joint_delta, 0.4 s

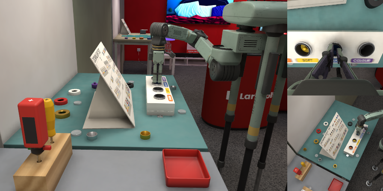R joints 85 104 -66 131 117 -98 51, 534 -88 85, 0 0 -100, 0 -100 0, 9. Torso joints 605. Base. Camera 613 1077 413, -1 -94 -34, -100 0 3

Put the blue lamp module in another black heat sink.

R500500500500500500500515 B500500500
